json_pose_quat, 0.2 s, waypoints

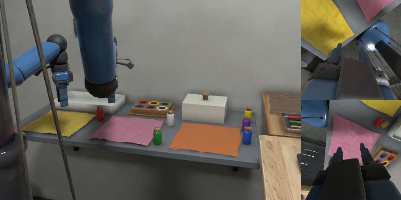R 536 -216 951, 0 0 -100, 98 19 0, 56. L 499 -31 955, 0 0 -100, -93 -36 0, 56. Base. Camera -696 -308 1360, 94 -5 -33, -6 -100 -1
{"right": {"position": [0.536, -0.216, 0.951], "rotation": [0.000, -0.634, -0.773, 0.002], "gripper": 0.056}, "left": {"position": [0.499, -0.031, 0.955], "rotation": [0.002, -0.824, 0.567, 0.001], "gripper": 0.056}, "base": [0.000, 0.000, 0.000]}

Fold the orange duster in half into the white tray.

{"right": {"position": [0.547, -0.207, 0.952], "rotation": [0.000, -0.600, -0.800, 0.002]}, "left": {"position": [0.497, -0.033, 0.952], "rotation": [0.003, -0.806, 0.592, -0.003]}}
